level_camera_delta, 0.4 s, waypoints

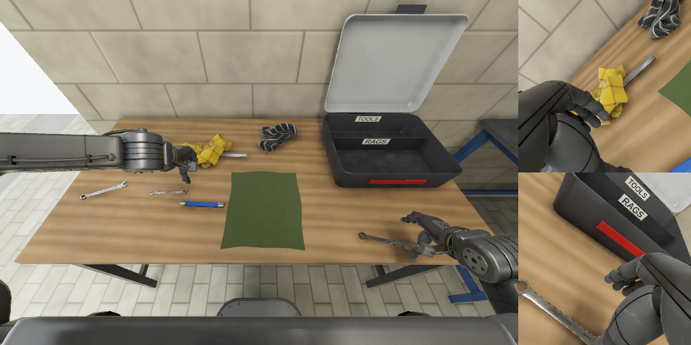R 404 509 179, 0 100 0, 24 0 97, 81, tips 13 -10 103, 18 89 104, 3 90 105, -11 90 102, -24 88 86. L -196 429 340, 0 100 0, -4 0 -100, 54, tips 13 -6 105, 18 -73 105, 4 -73 105, -10 -73 102, -22 -71 93. Base. Head 0 52. Camera 612, 0 79 62, 100 0 0

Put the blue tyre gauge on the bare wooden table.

R500500500 L495588485500501500492t500499499i500502500m500502500r500503500l499500499 B500500500
